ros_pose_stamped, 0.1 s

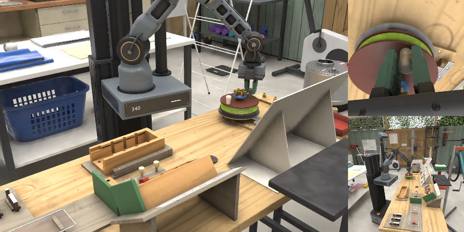R 321 382 100, 1 1 -100, 73 68 1, 17. Base. Camera 1476 -488 630, -83 38 -41, 43 90 -2
pose: {position: {x: 0.3210, y: 0.3820, z: 0.0996}, orientation: {x: 0.401, y: 0.916, z: 0.005, w: 0.001}}
gripper: {position: 0.0174}
base: {forward: 0.0000, left: 0.0000, turn_left: 0.000}

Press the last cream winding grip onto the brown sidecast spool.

pose: {position: {x: 0.3220, y: 0.3823, z: 0.0945}, orientation: {x: 0.401, y: 0.916, z: 0.003, w: 0.000}}
gripper: {position: 0.0004}
base: {forward: 0.0002, left: 0.0000, turn_left: 0.000}
